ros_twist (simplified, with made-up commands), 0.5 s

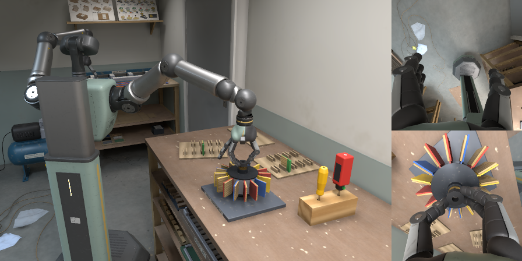R -282 -771 157, 1 0 -100, 0 100 0, 23, tips 0 -23 144, 23 15 145, 0 18 146, -23 86 141. L 606 234 277, 1 0 -100, 0 -100 0, 126, tips 0 76 145, 23 -74 147, 0 -74 147, -23 -74 147. Base. Camera -1366 -728 678, 93 11 -35, 12 -99 -1

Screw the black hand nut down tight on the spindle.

right_twist: {linear: {x: -0.004, y: -0.010, z: -0.001}, angular: {x: 0.03, y: 0.01, z: -1.98}}
right_gripper: {position: 0.008}
right_thumb: {thumb_x: 0.000, thumb_y: -0.004, thumb_z: 0.004}
right_index: {index_x: 0.000, index_y: 0.002, index_z: 0.000}
right_middle: {middle_x: 0.000, middle_y: 0.002, middle_z: 0.000}
right_ring: {ring_x: 0.000, ring_y: -0.010, ring_z: 0.004}
left_twist: {linear: {x: -0.001, y: 0.000, z: 0.000}, angular: {x: 0.00, y: 0.00, z: 0.00}}
left_gripper: {position: 0.126}
left_thumb: {thumb_x: 0.000, thumb_y: 0.000, thumb_z: 0.000}
left_index: {index_x: 0.000, index_y: 0.000, index_z: 0.000}
left_middle: {middle_x: 0.000, middle_y: 0.000, middle_z: 0.000}
left_ring: {ring_x: 0.000, ring_y: 0.000, ring_z: 0.000}
cmd_vel: {linear: {x: 0.000, y: 0.000}, angular: {z: 0.000}}
